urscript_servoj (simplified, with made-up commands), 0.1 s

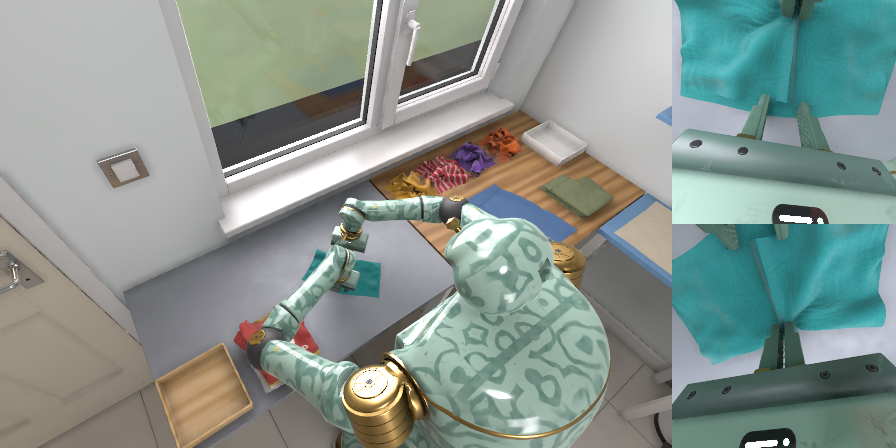R joints 77 13 -85 68 -129 94 75, 524 -35 15, -13 14 -98, 76 65 -1, 4. L joints 64 24 -78 102 -158 101 169, 454 41 18, 11 -14 -98, -80 -60 0, 36. Torso joints 276. Base. Camera 32 397 1049, 49 -37 -79, -56 -83 5
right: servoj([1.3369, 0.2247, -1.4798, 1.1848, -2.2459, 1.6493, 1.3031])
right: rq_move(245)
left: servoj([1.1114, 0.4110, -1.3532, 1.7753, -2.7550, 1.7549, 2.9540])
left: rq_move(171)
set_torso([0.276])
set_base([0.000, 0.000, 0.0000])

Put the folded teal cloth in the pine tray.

right: servoj([1.3315, 0.2223, -1.4801, 1.1772, -2.2467, 1.6425, 1.3008])
right: rq_move(255)
left: servoj([1.1110, 0.4085, -1.3559, 1.7783, -2.7580, 1.7587, 2.9580])
